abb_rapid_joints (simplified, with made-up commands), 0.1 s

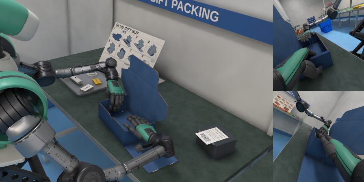R joints 36 24 -20 67 99 -83 -77, 510 -108 17, -9 54 -84, 14 84 53, 29, tips 55 104 75, 27 143 96, 4 153 102, -18 145 98, -40 124 84. L joints 53 20 -27 55 84 -101 -69, 512 134 37, -34 -19 -92, -1 98 -20, 10, tips 15 -37 122, 20 -62 124, 4 -62 124, -12 -69 121, -27 -64 109. Torso joints 250. Base. Camera -33 -927 817, 48 73 -49, 85 -52 6
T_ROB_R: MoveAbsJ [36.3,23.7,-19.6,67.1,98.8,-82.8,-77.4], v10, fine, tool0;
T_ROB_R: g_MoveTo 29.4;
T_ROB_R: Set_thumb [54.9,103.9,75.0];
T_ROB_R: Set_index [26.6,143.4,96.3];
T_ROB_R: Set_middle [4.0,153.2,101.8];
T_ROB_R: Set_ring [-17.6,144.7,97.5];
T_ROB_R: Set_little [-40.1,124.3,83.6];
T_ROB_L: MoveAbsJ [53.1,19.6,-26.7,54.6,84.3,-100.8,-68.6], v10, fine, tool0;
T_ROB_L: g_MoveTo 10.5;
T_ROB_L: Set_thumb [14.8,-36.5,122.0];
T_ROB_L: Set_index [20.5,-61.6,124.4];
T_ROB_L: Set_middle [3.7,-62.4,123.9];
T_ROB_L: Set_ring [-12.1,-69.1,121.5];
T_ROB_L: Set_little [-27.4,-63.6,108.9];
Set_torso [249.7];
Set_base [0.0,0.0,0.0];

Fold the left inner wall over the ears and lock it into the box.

T_ROB_R: MoveAbsJ [36.3,23.3,-19.9,65.8,98.4,-82.7,-78.2], v60, fine, tool0;
T_ROB_R: g_MoveTo 31.8;
T_ROB_R: Set_thumb [54.9,101.9,77.0];
T_ROB_R: Set_index [26.6,143.7,96.0];
T_ROB_R: Set_middle [4.0,153.2,101.7];
T_ROB_R: Set_ring [-17.6,144.8,97.4];
T_ROB_R: Set_little [-40.7,121.5,85.9];
T_ROB_L: MoveAbsJ [53.1,19.4,-26.8,54.5,84.3,-100.6,-68.6], v20, fine, tool0;
T_ROB_L: g_MoveTo 0.0;
T_ROB_L: Set_thumb [17.8,-53.5,116.0];
T_ROB_L: Set_index [20.4,-50.6,121.4];
T_ROB_L: Set_middle [4.7,-58.4,122.9];
T_ROB_L: Set_ring [-12.1,-66.1,120.5];
T_ROB_L: Set_little [-27.4,-60.6,108.9];
Set_base [0.0,-0.1,0.0];
